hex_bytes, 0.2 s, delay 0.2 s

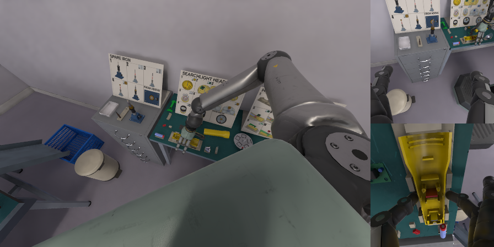R -1 714 339, -20 98 3, -33 -4 -94, 45, tips 0 -32 145, 23 86 142, 0 30 146, -23 86 142. L -612 347 133, 48 58 66, 81 0 -59, 126, tips 0 76 145, 23 -102 129, 0 -74 147, -23 -102 129. Base. Head -23 57. Camera 747, 0 84 54, 100 0 0

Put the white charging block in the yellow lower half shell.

7EE8027B38008008009D480080080080083B7D080080080080083B7CA800800800800800800000800800800800800800800800800800800800800800800800800
